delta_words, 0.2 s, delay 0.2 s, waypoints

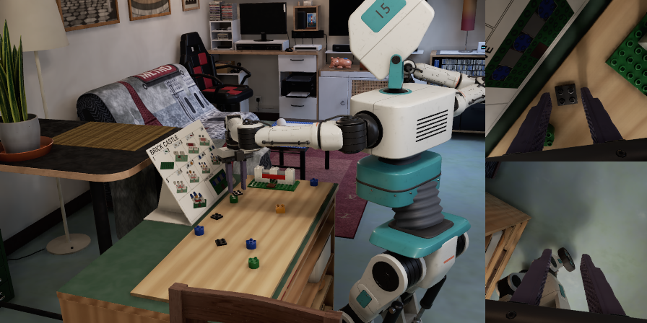R 620 609 2039, 0 100 0, 100 0 1, 44. L -55 764 1879, 0 100 0, 90 0 45, 44. Base. Camera 803, -1 33 94, 100 4 0

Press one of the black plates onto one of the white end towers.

R up 1 ccw 1 L down 11 tipaway 0 B500500500
